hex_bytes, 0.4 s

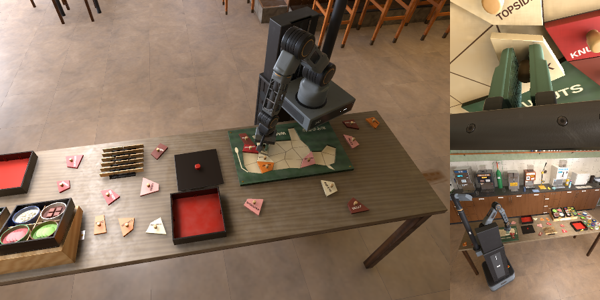R 189 1110 942, 1 100 0, -98 1 20, 12. Base. Camera 1148, 0 77 64, 100 0 0

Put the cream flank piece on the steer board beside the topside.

8047FF82C7E480578FFEB800800800
